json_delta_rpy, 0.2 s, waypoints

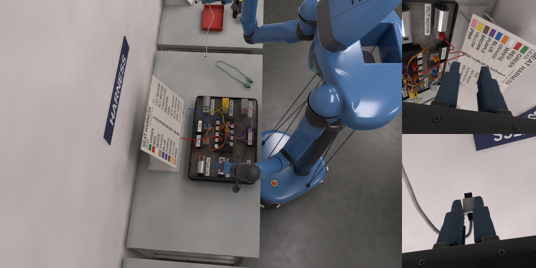R 555 -346 706, 97 21 -14, -21 98 6, 17. L 483 333 352, 62 -38 -68, 76 8 65, 28. Base. Camera 480 887 1986, 5 -40 -91, -100 -2 -4

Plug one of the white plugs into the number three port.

{"right": {"position": {"x": -0.2, "y": -0.1, "z": 0.1}, "grip": 0.00}, "left": {"position": {"x": -0.2, "y": 0.3, "z": 0.0}}, "base": {"forward": 0.0, "left": 0.1, "turn_left": 0.0}}
